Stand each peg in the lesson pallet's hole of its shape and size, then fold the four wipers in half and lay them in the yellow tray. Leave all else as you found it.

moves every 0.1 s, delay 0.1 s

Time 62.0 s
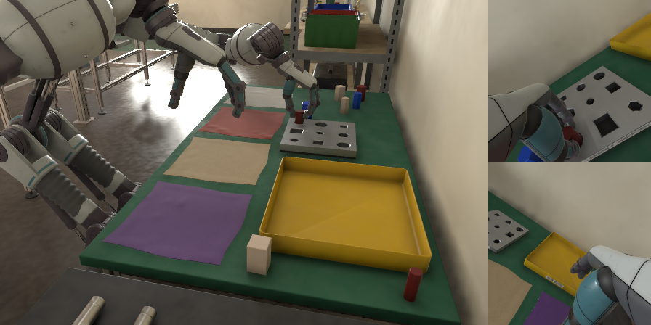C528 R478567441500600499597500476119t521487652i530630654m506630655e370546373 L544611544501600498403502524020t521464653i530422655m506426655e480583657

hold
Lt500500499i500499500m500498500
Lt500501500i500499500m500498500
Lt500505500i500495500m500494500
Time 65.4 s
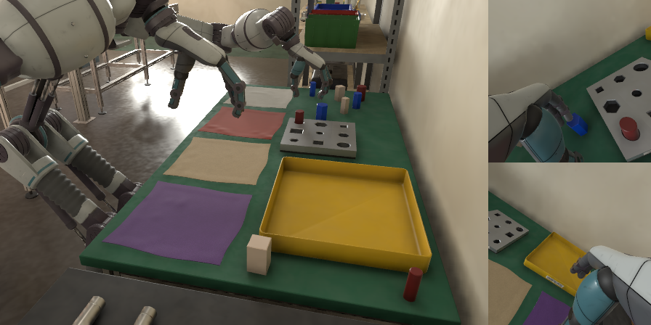C528 R478567441500600499597500476119t521487652i530630654m506630655e370546373 L554602569500600500401500516062t521483653i530401655m505401655e473574671

hold
L502500499
L513502495
L526503490500501500500
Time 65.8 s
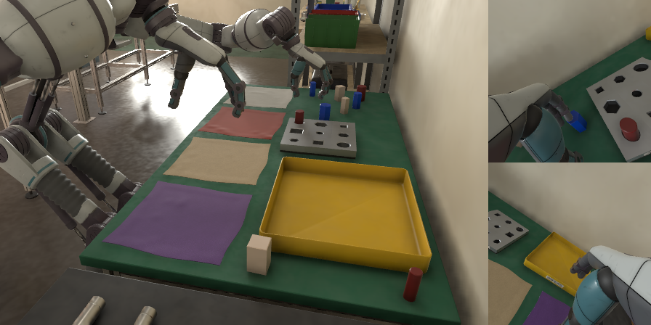C528 R478567442500600499597500476119t521487652i530630654m506630655e370546373 L556602569500600500401500516062t521483653i530401655m505401655e474575670

L533504488500502499500e515502480
L532504489500502499500e514500482
L520502493
hold
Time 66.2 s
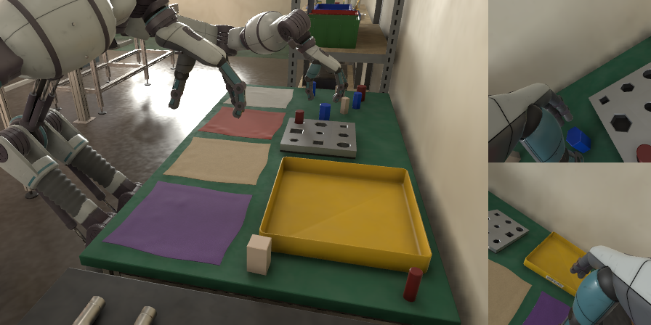C528 R478567441500600499597500476119t521487652i530630654m506630655e370546373 L568604564499600500402499518062t521483653i530401655m505401655e480575662

hold
L500500501
L501502501
L501510501
